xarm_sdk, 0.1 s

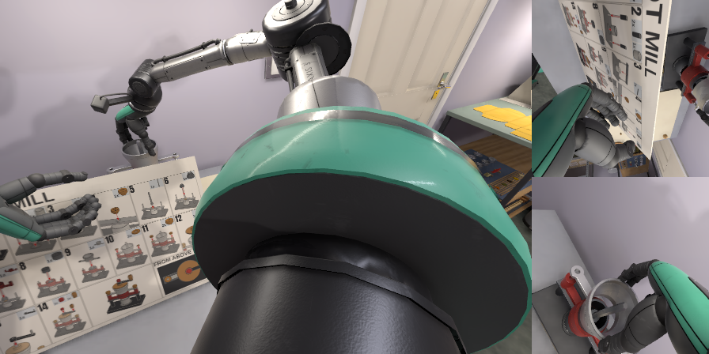R 525 -527 211, -1 -2 -100, 96 -26 0, 84, tips 14 -2 124, 24 96 126, 6 97 125, -10 43 56, -22 41 51. L 419 -286 283, -27 -95 -17, 1 -18 98, 30, tips 15 -24 124, 21 -69 126, 4 -69 125, -12 -70 122, -28 -72 109. Base. Head -73 38. Camera 44 -83 565, 20 -76 -62, -96 -29 4
right.set_servo_cartesian([525.0, -526.9, 211.0, -179.8, 1.5, 74.7])
right.set_gripper_position(744)
right.move_thumb(13.7, -2.5, 124.3)
right.move_index(23.9, 96.1, 125.6)
right.move_middle(6.4, 96.9, 125.2)
right.move_ring(-10.2, 42.9, 55.7)
right.move_little(-21.8, 41.3, 50.7)
left.set_servo_cartesian([419.4, -286.4, 283.3, 99.9, 3.6, -15.5])
left.set_gripper_position(263)
left.move_thumb(15.3, -24.3, 124.3)
left.move_index(20.9, -69.2, 125.6)
left.move_middle(4.1, -68.9, 125.4)
left.move_ring(-12.4, -69.8, 121.7)
left.move_little(-27.5, -72.0, 109.1)
base.move(0.0, 0.0, 0.0)
head.move(-73.3, 37.8)

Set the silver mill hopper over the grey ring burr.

right.set_servo_cartesian([525.3, -527.2, 210.0, -180.1, 1.6, 74.9])
right.set_gripper_position(614)
right.move_thumb(14.8, 29.7, 123.4)
right.move_index(22.4, 79.2, 126.7)
right.move_middle(6.9, 80.9, 124.2)
right.move_ring(-10.3, 43.1, 55.3)
right.move_little(-21.4, 41.3, 50.7)
left.set_servo_cartesian([419.3, -286.2, 283.4, 99.9, 3.5, -15.5])
left.set_gripper_position(264)
left.move_thumb(15.2, -24.4, 124.0)
left.move_index(20.9, -68.4, 125.1)
left.move_little(-27.5, -71.9, 109.1)
base.move(0.0, -0.1, 0.0)
